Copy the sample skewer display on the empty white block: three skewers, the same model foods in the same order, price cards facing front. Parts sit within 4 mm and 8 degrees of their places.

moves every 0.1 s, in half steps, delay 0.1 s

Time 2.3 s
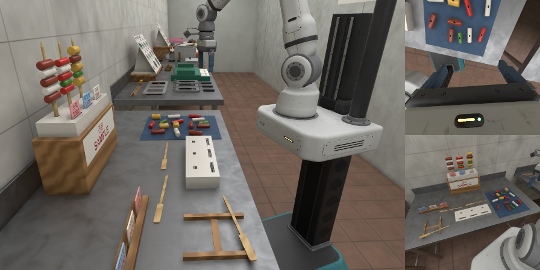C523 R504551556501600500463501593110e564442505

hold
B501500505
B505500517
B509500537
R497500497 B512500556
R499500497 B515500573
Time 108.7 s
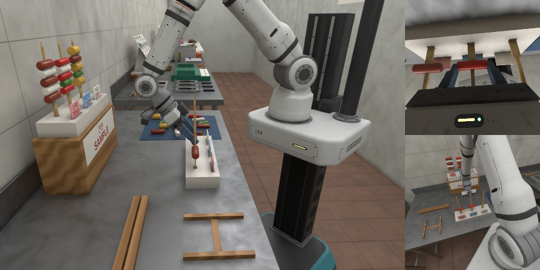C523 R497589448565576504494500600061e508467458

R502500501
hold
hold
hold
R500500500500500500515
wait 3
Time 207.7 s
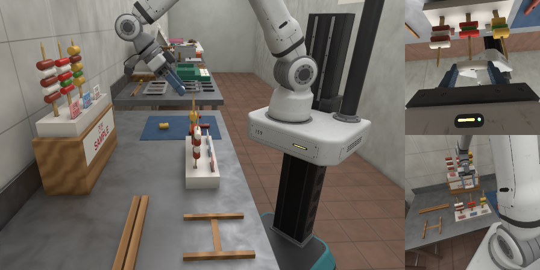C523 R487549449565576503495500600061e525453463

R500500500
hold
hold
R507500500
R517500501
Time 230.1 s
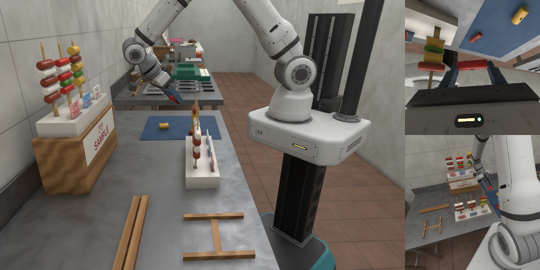C523 R477566488554577535446499584061e515459471

R525456401500538500500
R530456402501538498500
R530456402501538498500
R528462411498534499500
R524466423498530499500
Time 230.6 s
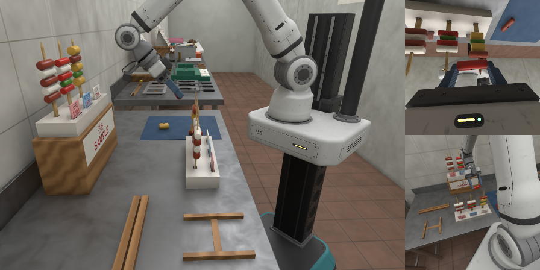C523 R483554461562576516477499597061e521455464

R517476445500522500500
R508484466500516500500
R505492484
hold
hold
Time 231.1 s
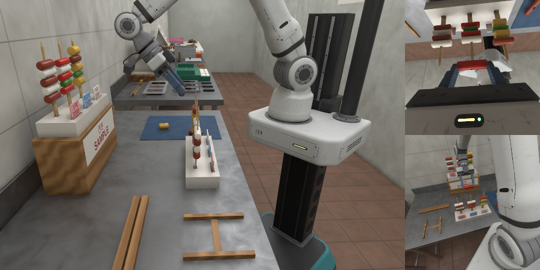C523 R487549448564577504494500600061e525452462

hold
R506502502
R516502502
R533500503
R543500503500500503500
R543502503
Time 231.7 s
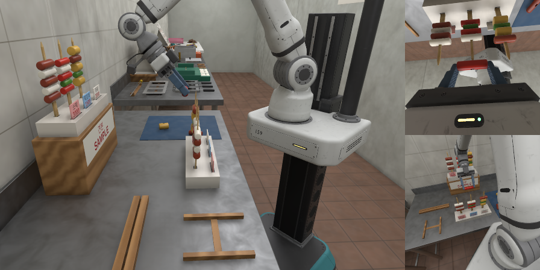C523 R490549448564576504494500600061e528451463

R538504504500500503500
R523508503
R512512501
R503516500
R500520500
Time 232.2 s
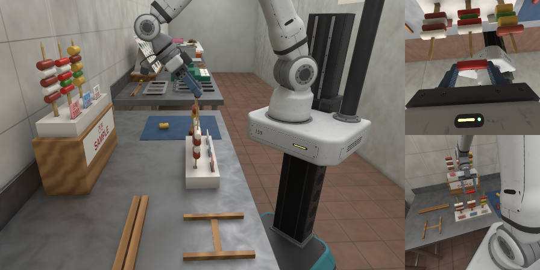C523 R499551449563578504494499600061e533448463

R499526502
R497530500
R494532501501500498500
R493532500500500497500
R493534500500500497500
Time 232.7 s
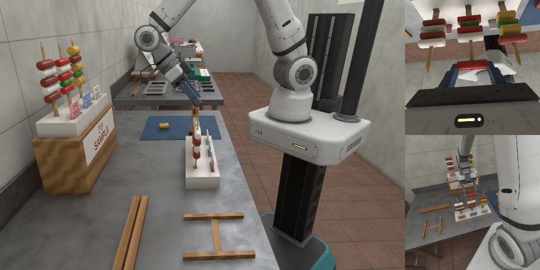C523 R498558449563577504494499600061e529450462

R493534500
R493532500501500498500
R494530501
R496524502
R497518500498500499500
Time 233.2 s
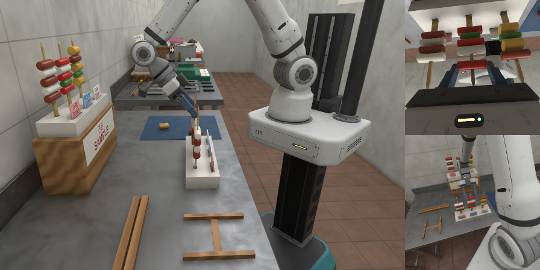C523 R496567449565576505494499600061e521455461

R498510499
R500506500
hold
hold
hold
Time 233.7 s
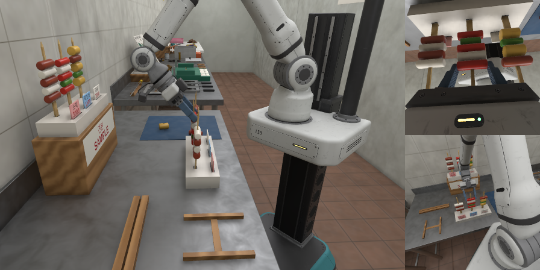C523 R496570449565576504494500600061e519457460

hold
R500500500501500498515
hold
hold
hold
hold
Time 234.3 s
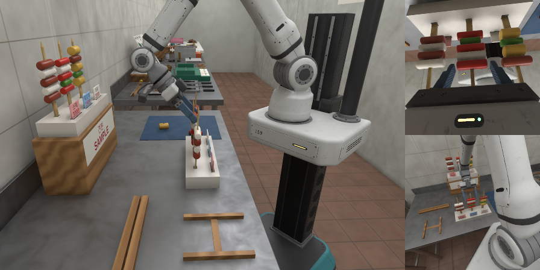C523 R496570449566575505494499600076e519457460

hold
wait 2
R493492500
R480484500
R466476502499504502500
R459474504500508500500
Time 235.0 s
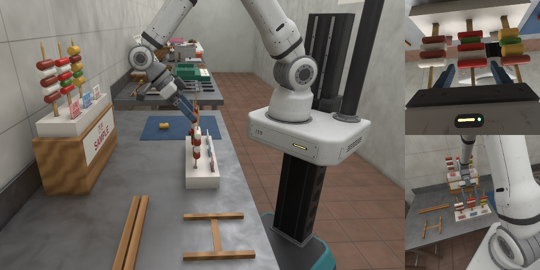C523 R494568448566575505494499600076e519457460

R459480511500514500500
R463492519500522500500
R471504528500530500500
R479514534500536500500
R482518537499538502500
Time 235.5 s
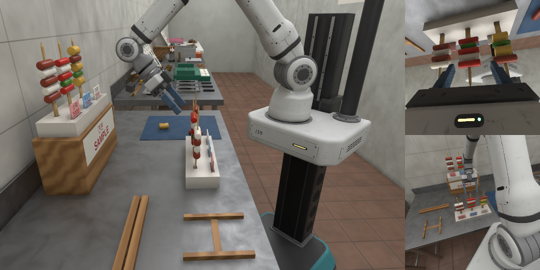C523 R484565452565575493511499599076e515459466

R482518537499538502500
R482520537500538500500
R480520535500538500500
R479520537500538500500
R479518537500538500500
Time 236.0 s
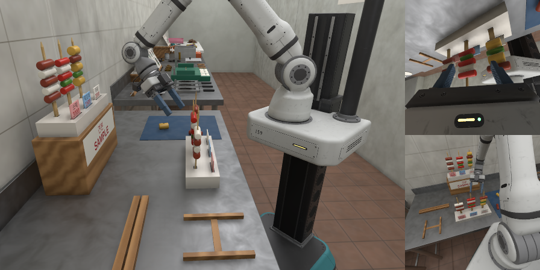C523 R479569461560575473542500591076e512461477

R479518537499538502500
R479520537500538503500
R480520540502538501500
R478518539500538500500
R478518539500538500500
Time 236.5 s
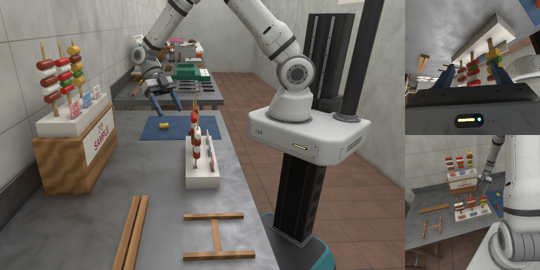C523 R473575472544576452574500568076e511464488

R480518540500538500500
R490522540502538501500
R501524541502538501500
R518526542500538500500
R534530544499536502500
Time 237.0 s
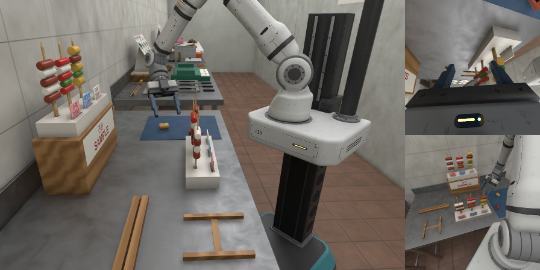C523 R469580482527576441591500541076e512465498

R546532545502536501500
R552532547502538501500
R553534546500538500500
R553534546500538500497
R552536547503536500497
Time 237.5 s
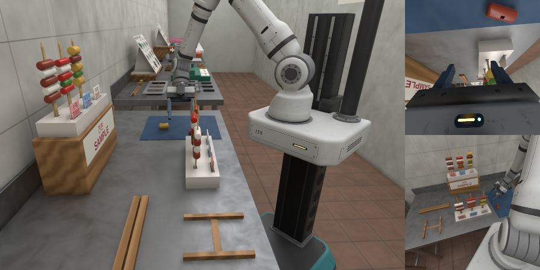C523 R481590495501576435600500503076e519464510

R549536545503534500500
R540538536500528500500
R529538525500520500500
R516532512501512498500
R506522505
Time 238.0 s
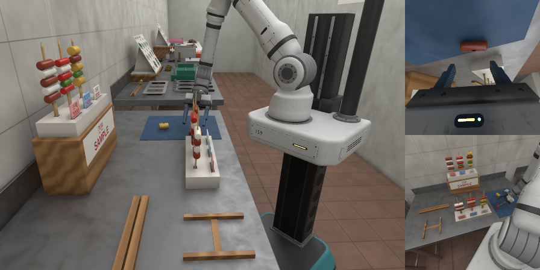C523 R493600505483576437597501474073e525467522

hold
R499502502
hold
R500500500
hold
R501506498
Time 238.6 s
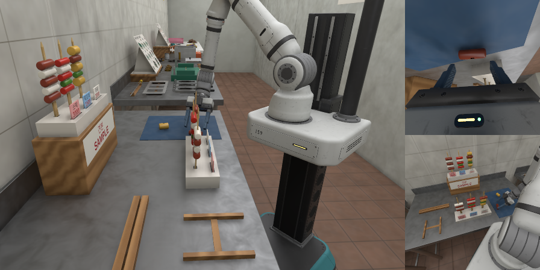C523 R494603506482576438596500473073e524468524

R501514498
R500524500
R500530500500498500500
R501526498
R501516498
